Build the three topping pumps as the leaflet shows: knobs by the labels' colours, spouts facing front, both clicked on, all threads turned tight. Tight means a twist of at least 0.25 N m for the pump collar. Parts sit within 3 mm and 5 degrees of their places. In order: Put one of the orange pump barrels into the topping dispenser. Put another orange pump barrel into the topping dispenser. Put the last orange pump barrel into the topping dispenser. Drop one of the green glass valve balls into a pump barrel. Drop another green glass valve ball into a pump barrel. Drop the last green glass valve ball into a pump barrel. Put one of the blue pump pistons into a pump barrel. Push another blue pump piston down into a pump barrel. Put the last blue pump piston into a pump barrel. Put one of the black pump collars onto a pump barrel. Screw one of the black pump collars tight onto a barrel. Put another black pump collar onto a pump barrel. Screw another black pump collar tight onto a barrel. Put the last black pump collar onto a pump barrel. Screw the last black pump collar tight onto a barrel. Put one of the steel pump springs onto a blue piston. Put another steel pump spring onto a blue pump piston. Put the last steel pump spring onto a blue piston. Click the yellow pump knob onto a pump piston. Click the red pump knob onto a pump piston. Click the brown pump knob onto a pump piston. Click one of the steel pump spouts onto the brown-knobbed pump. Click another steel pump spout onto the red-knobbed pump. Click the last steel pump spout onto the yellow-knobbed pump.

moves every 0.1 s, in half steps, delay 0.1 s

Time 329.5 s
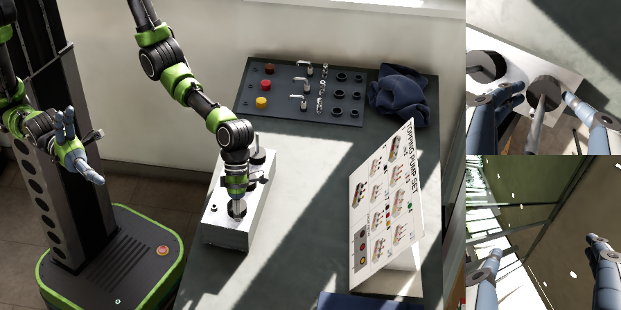C546 R415729482543431443458428556126t500425646i512574647m488574647e339795586 L489852546498599514510514401058t500539646i512463646m488463647e438785626

hold
hold
hold
hold
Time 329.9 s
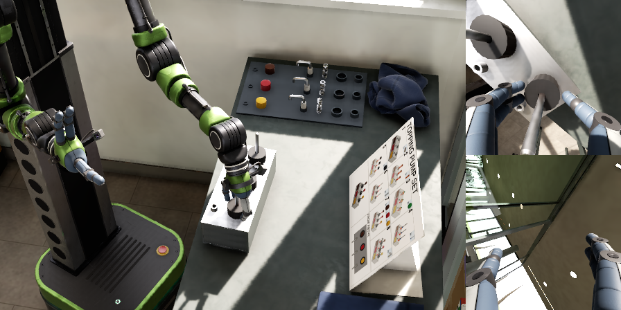C546 R415729482543431443458428556126t500425646i512574647m488574647e339795586 L489852546494599510544512411058t500539646i512463646m488463647e436786627

hold
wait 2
L499500502t500495500i500505500m500505500
L499502504
Lt500495500i500505500m500505500
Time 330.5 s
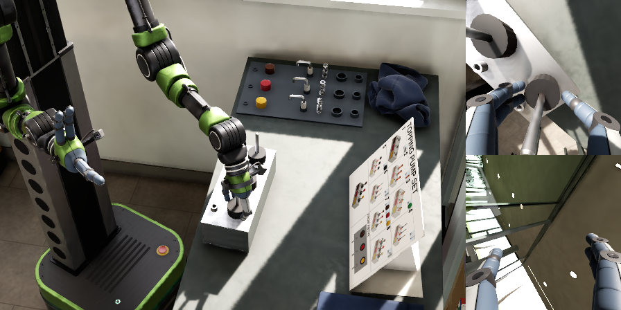C546 R415729482543431443458428556126t500425646i512574647m488574647e339795586 L489852546494599510544512411054t500536646i512465647m488465647e436786627

L499500502502504500500t500494500i500505500m500506500
L499500502502534500500t500498500i500500501
L496500501500568500500t500494498i500504499m500505499
L497500503500606500500t500487497i500510498m500509498
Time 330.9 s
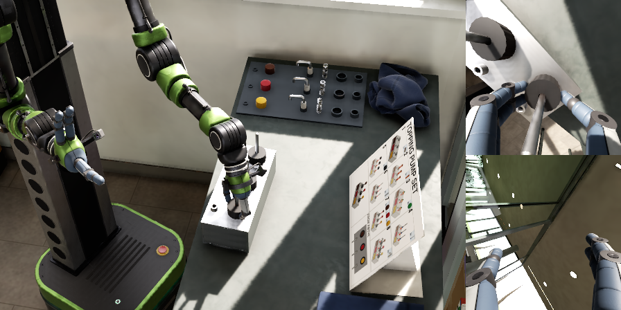C546 R415729482543431443458428556126t500425646i512574647m488574647e339795586 L489852546496599512537513408048t500533646i512467647m488468647e436786626

L494500501498630500500t500481495i500514497m500513497
L494498501498644500500
L495498503498650500500t500481495i500513497m500513497
L495498503499652502500
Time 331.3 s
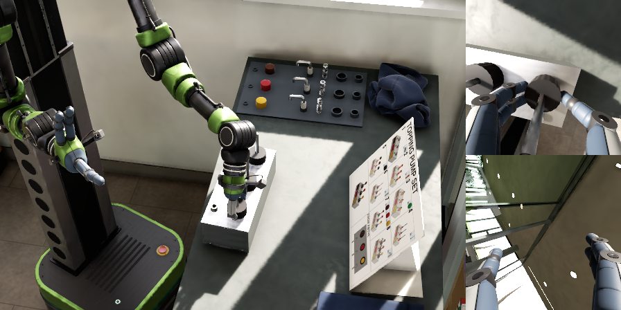C546 R415729482543431443459428556126t500425646i512574647m488574647e339795586 L489852546504599513470513406046t500532645i512469646m488469647e439784625

L495498503499652502500
L495498505499652502500
L497498505500652502500
L497498505500652502500
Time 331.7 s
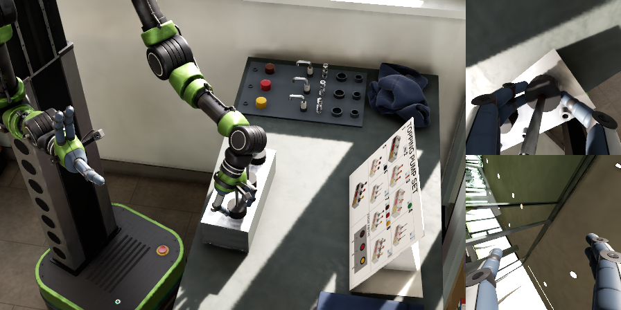C546 R415729482543431443459428556126t500425646i512574647m488574647e339795587 L489852546512599505410513459045t500532645i512469646m488469647e445779619

L497498505500652502500
L497498507500652502500
L499498506500652502500
L499498506502652501500
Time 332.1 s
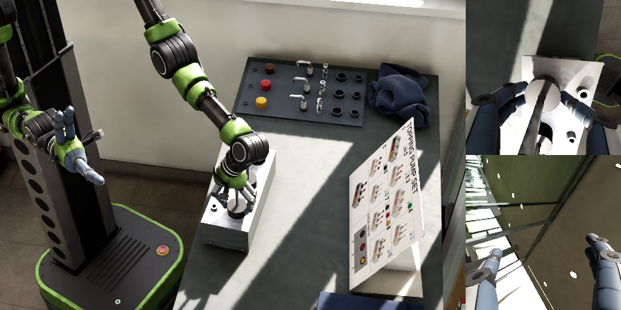C546 R415729482543431443458428556126t500425646i512574647m488574647e339795587 L489852547512599494409513539045t500532645i512469646m488469647e449772611

L499498506502652501500
L501498504502652500500
L501498504502652500500
L501498504502652500500
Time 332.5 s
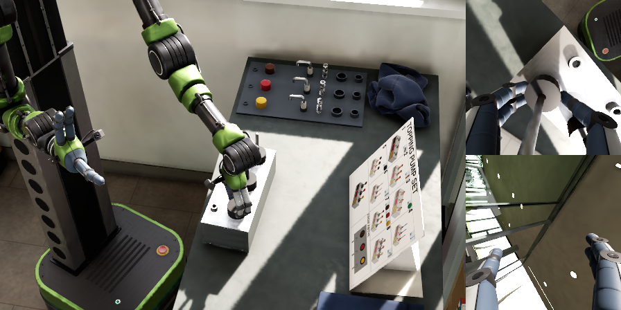C546 R415729482543431443458428556126t500425646i512574647m488574647e339795587 L489853547504599488468513594045t500532645i512469646m488469647e448769607

L500498502502652500500
L500498502502652500500
L500498502500654498500
L500498500500654498500
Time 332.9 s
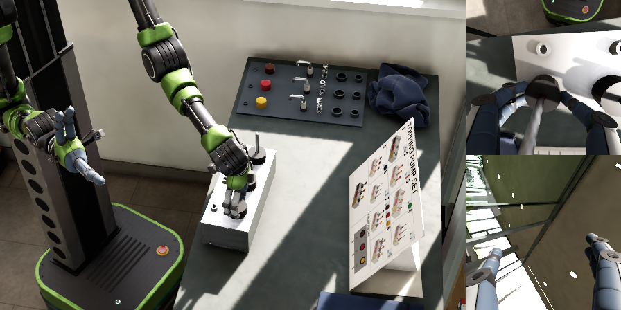C546 R415729482543431443459428556126t500425646i512574647m488574647e339795587 L490853547492599490556513582045t500532645i512469646m488469647e441775611

L500498500500654498500
L500498500500652498500
L498498499500652498500
L498498499498652499500
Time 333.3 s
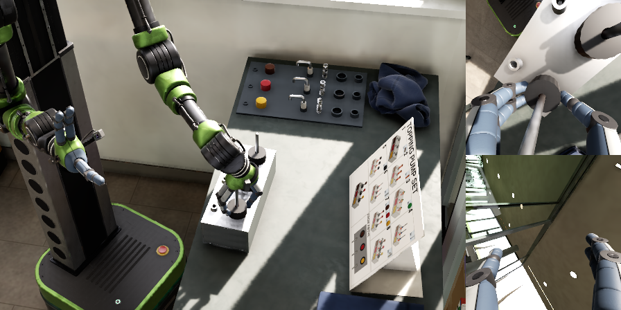C546 R415729482543431443459428556126t500425646i512574647m488574647e339795587 L490853546487599498596513523045t500532645i512469646m488469647e438781617

L498498499498652499500
L498498499496640499500
L498498500496622499500
L498498500496584499500
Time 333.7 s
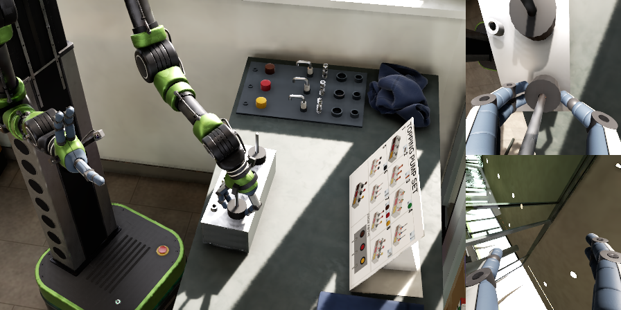C546 R415729482543431443459428556126t500425646i512574647m488574647e339795587 L489853546489599508583514446045t500532645i512469646m488469647e435785623

L498498500496548499500
hold
hold
hold
